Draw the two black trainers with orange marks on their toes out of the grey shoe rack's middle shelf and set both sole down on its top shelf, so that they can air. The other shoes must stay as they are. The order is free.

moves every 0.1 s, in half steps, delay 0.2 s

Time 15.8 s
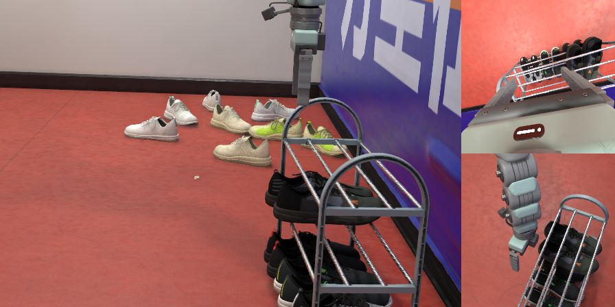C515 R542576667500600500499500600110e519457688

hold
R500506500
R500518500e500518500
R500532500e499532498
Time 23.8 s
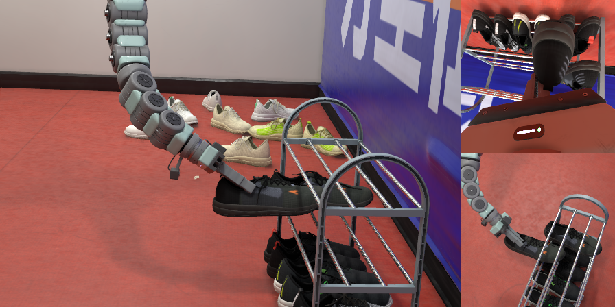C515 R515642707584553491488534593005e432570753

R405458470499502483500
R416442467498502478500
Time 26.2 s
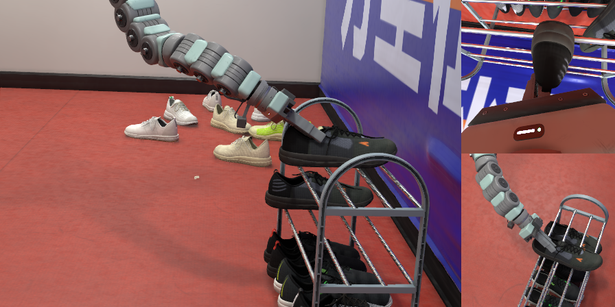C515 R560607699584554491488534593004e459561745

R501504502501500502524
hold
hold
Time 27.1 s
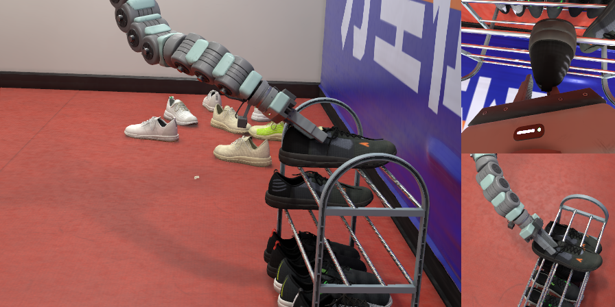C515 R560607699583555491488534593028e459561744

R448454521500500490500
R430454527501500489500e435496544
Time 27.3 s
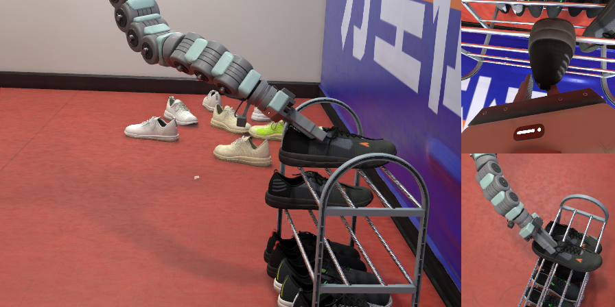C515 R560605699584554491488534593028e458561745

R415464534500500487500e423498551
R410476541499498488500e417498553
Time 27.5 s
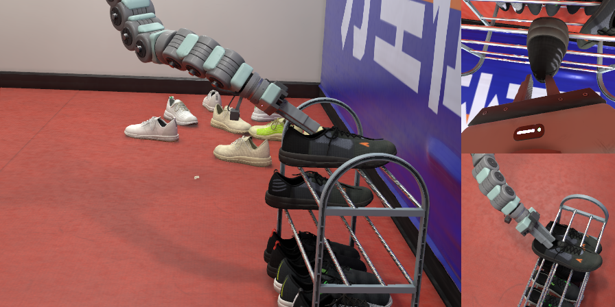C515 R554600702585551491489535593028e453560749

R418500554500496490500
R435522566499496493500
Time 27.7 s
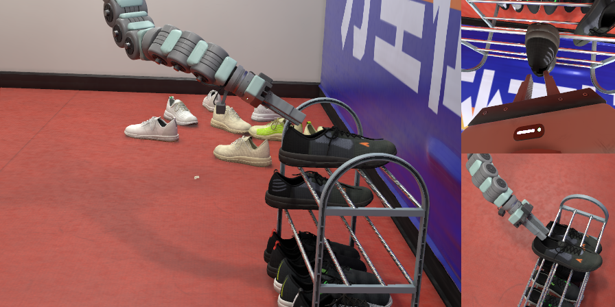C515 R545596705587548491491535593028e445560754

R459546573500496497500
R477564577501496502500
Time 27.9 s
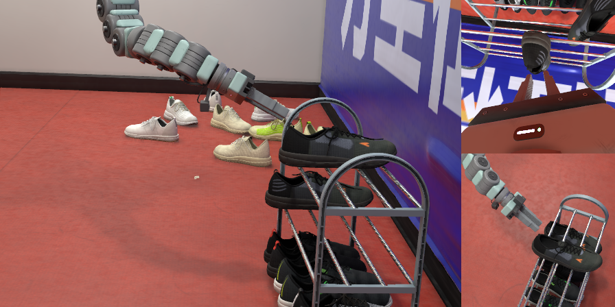C515 R536595711589545492491535593028e436559760

R490572574501496504500
R497578574499496506500e498510540
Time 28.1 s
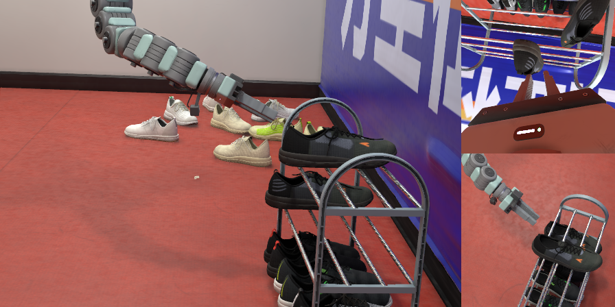C515 R531602721590544493490535593028e429560769

R506580569499496508500e510510535
R515582564500496510500e522512528
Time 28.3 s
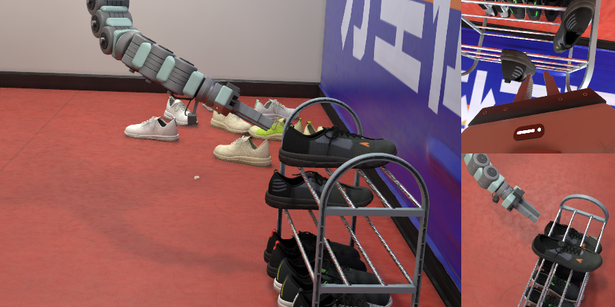C515 R530608727589545494488535593028e428561771

R525580557499496511500
R530576548499500511500
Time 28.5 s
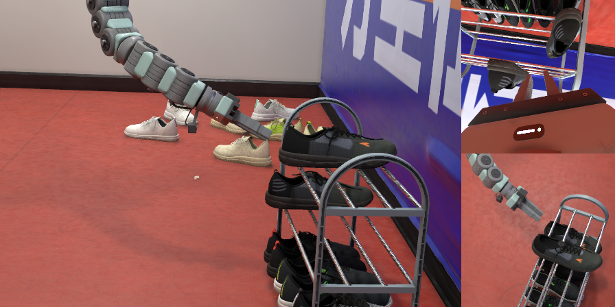C515 R531619736588548496485535593028e430563776

R527560537499500508500
R515544526501500507500
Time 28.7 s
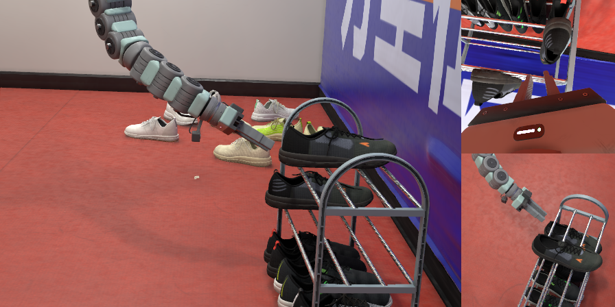C515 R534627742586551496484535592028e434564777

R509522511
hold
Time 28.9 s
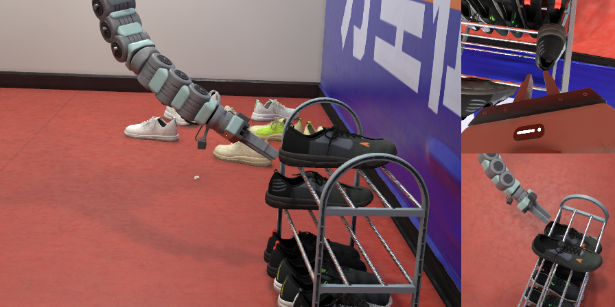C515 R536632745585552496483535592028e436565777

R500502500
hold
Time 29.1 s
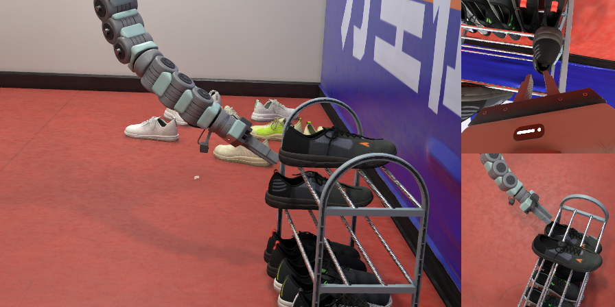C515 R537635746584553496482534592028e437566777

R502504499500500503497
R520516497
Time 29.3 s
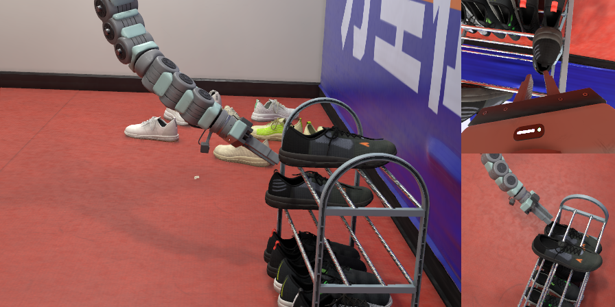C515 R537635746584554496482534592028e437566777

R542530495
R555540495
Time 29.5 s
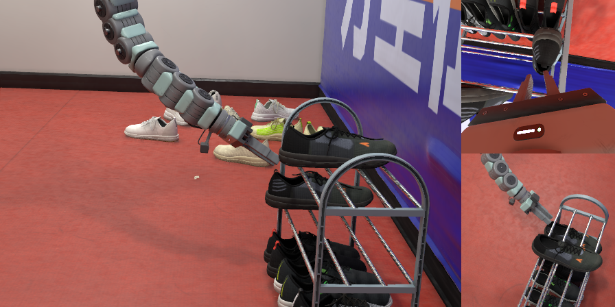C515 R538636746584554496482534592028e439566776

R554544498
R546540497
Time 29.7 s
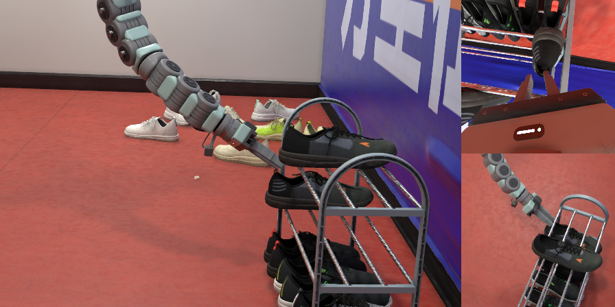C515 R542638746584554496482534592028e442567774

R538534496
R532532495
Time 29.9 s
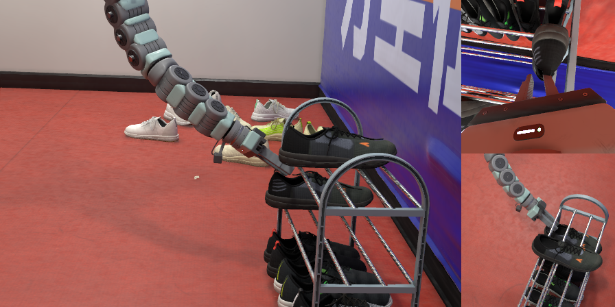C515 R548643746584554496482534592025e448569771

R526530497
R513520497
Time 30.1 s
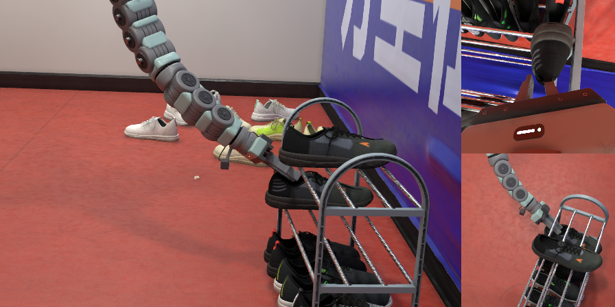C515 R553647745584554496483534592025e456570767

hold
hold
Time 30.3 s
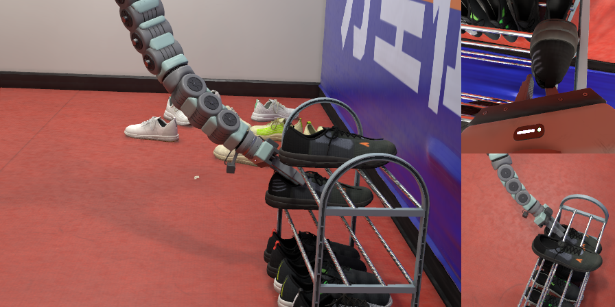C515 R556649745584554496482534592025e459570766

hold
R496500501499500498475
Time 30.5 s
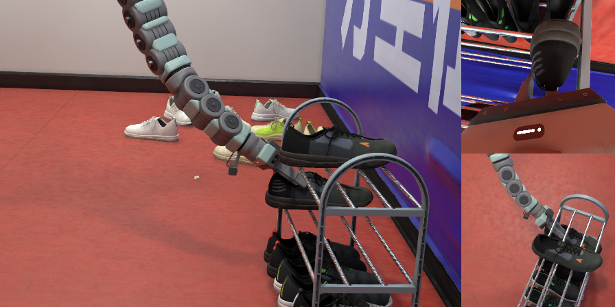C515 R556650745583555496482534592025e460570765

hold
hold
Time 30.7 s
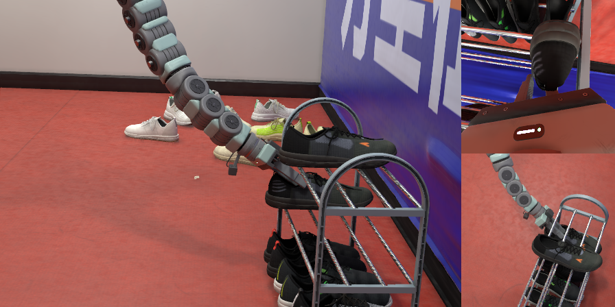C515 R556650745583555496482534592025e460570765

hold
hold
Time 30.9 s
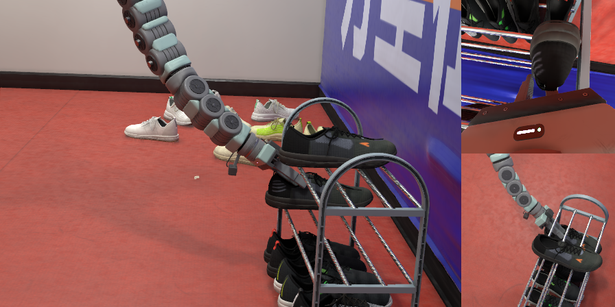C515 R556650745583555496482534592022e460570765

hold
R494500502
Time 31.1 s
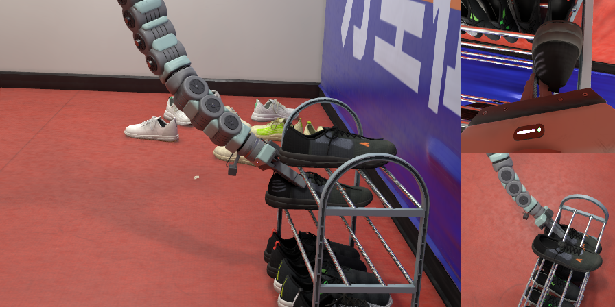C515 R556650744584554496482535592007e460570765

R475494491
R452486484
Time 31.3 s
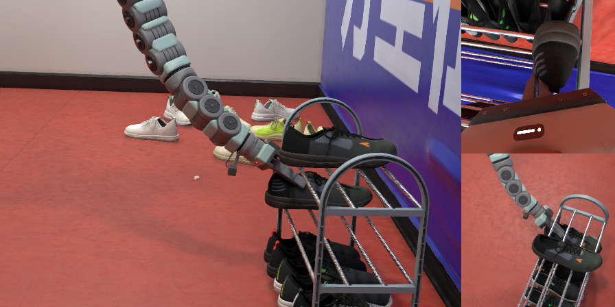C515 R556650745584554495482535592006e460570766

R428482483
R416476477500500497500
